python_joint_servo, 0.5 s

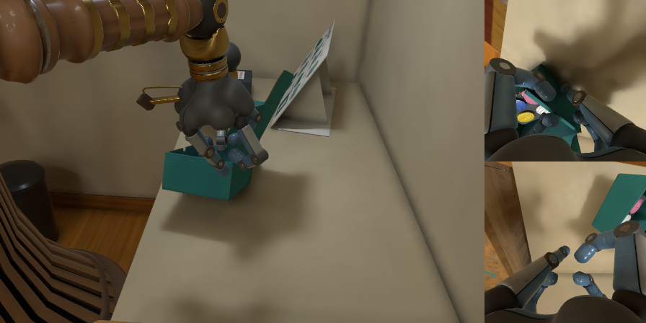R joints 97 87 -99 133 78 -78 9, 462 -477 254, 14 2 -99, 88 46 13, 14, tips 0 0 179, 34 0 132, 0 34 132, -34 0 132. L joints 22 70 -111 89 91 -50 -50, 575 -118 33, -17 -43 -89, 34 82 -46, 11, tips 0 0 179, 34 1 132, -1 -31 124, -34 0 132. Torso joints 406. Base. Camera 251 -1121 689, 30 79 -53, 94 -34 3
right.servo_j([1.700, 1.521, -1.730, 2.317, 1.356, -1.364, 0.156])
right.gripper.move(0.014)
right.move_thumb(0.000, 0.000, 0.179)
right.move_index(0.034, 0.000, 0.132)
right.move_middle(0.000, 0.034, 0.132)
right.move_ring(-0.034, 0.000, 0.132)
left.servo_j([0.387, 1.227, -1.934, 1.553, 1.592, -0.869, -0.866])
left.gripper.move(0.011)
left.move_thumb(0.000, 0.000, 0.179)
left.move_index(0.034, 0.001, 0.132)
left.move_middle(-0.001, -0.031, 0.124)
left.move_ring(-0.034, 0.000, 0.132)
torso.move(0.406)
base.move(0.000, 0.000, 0.000)

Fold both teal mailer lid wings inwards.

right.servo_j([1.700, 1.522, -1.728, 2.317, 1.358, -1.364, 0.156])
right.move_thumb(0.000, 0.001, 0.179)
right.move_index(0.034, 0.000, 0.133)
left.servo_j([0.372, 1.234, -1.948, 1.557, 1.563, -0.873, -0.828])
left.gripper.move(0.016)
left.move_index(0.034, -0.001, 0.132)
left.move_middle(0.003, -0.035, 0.141)
torso.move(0.405)
